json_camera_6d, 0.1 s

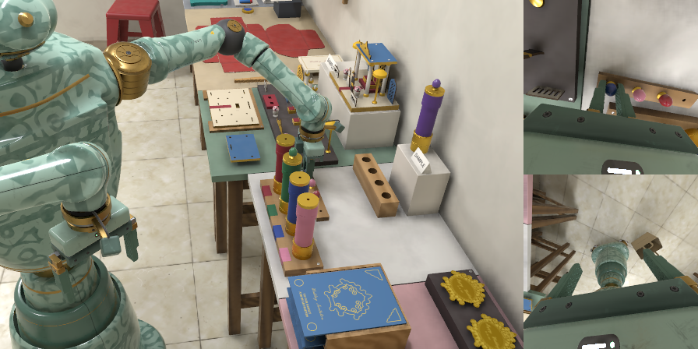R -259 159 849, -4 79 61, -66 44 -61, 110. L 131 -8 1499, -3 79 61, 17 61 -78, 19. Base. Camera 941, 4 -79 -61
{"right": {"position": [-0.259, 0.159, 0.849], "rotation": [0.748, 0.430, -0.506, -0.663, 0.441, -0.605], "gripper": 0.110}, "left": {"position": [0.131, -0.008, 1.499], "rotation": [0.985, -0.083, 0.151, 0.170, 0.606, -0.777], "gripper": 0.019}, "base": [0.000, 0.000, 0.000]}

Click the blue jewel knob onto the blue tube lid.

{"right": {"position": [-0.259, 0.159, 0.849], "rotation": [0.748, 0.429, -0.506, -0.663, 0.441, -0.605], "gripper": 0.110}, "left": {"position": [0.133, -0.029, 1.482], "rotation": [0.985, -0.083, 0.149, 0.169, 0.605, -0.778], "gripper": 0.009}, "base": [0.000, 0.000, 0.000]}
